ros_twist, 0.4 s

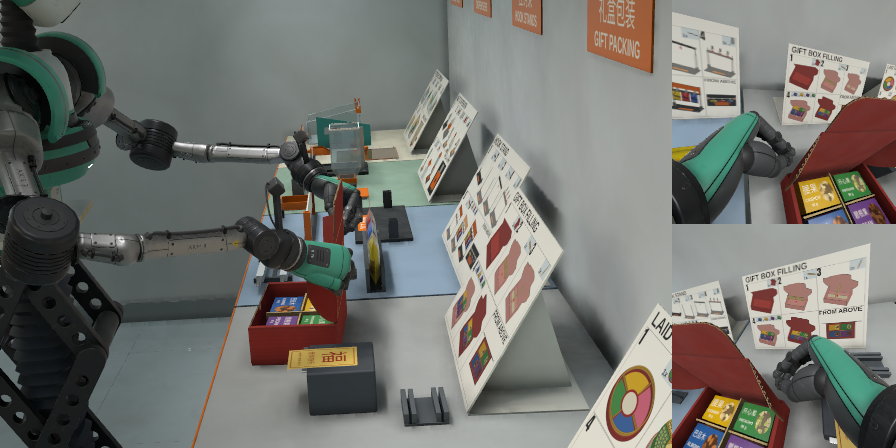R 523 -178 179, 13 76 -64, 98 -20 -5, 0, tips 15 41 124, 23 50 125, 6 50 125, -10 42 60, -21 41 54. L 566 127 180, -9 -76 -64, -100 8 5, 0, tips 14 -41 124, 23 -47 124, 6 -49 125, -10 -42 57, -22 -41 52. Base. Camera 426 -1728 697, 6 96 -26, 99 -8 -6

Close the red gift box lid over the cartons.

right_twist: {linear: {x: -0.001, y: 0.001, z: -0.001}, angular: {x: -0.01, y: 0.01, z: -0.01}}
right_gripper: {position: 0.000}
right_thumb: {thumb_x: 0.000, thumb_y: 0.000, thumb_z: 0.000}
right_index: {index_x: 0.000, index_y: 0.000, index_z: 0.000}
right_middle: {middle_x: 0.000, middle_y: 0.000, middle_z: 0.000}
right_ring: {ring_x: 0.000, ring_y: 0.000, ring_z: 0.000}
right_little: {little_x: 0.000, little_y: 0.000, little_z: 0.000}
left_twist: {linear: {x: 0.008, y: -0.011, z: 0.001}, angular: {x: 0.00, y: 0.03, z: -0.06}}
left_gripper: {position: 0.000}
left_thumb: {thumb_x: -0.002, thumb_y: 0.009, thumb_z: 0.002}
left_index: {index_x: 0.001, index_y: -0.006, index_z: 0.002}
left_middle: {middle_x: 0.002, middle_y: -0.005, middle_z: 0.002}
left_ring: {ring_x: 0.000, ring_y: 0.003, ring_z: 0.009}
left_little: {little_x: 0.001, little_y: 0.004, little_z: 0.009}
cmd_vel: {linear: {x: 0.000, y: 0.000}, angular: {z: 0.000}}
